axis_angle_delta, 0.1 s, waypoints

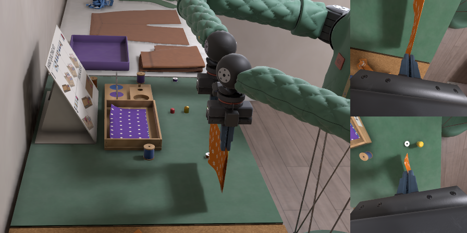R 646 158 177, 0 0 -100, -99 13 0, 2. L 669 346 178, 0 0 -100, -99 13 0, 2. Camera 1134 1622 891, -22 -88 -43, -97 22 6

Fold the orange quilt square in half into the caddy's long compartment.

right position: 0.2 -1.6 0.0; rotation: -0.96 0.25 -0.11 0.1; gripper: 0.1
left position: 0.2 -1.6 0.0; rotation: 0.37 -0.11 0.92 0.7; gripper: 0.1
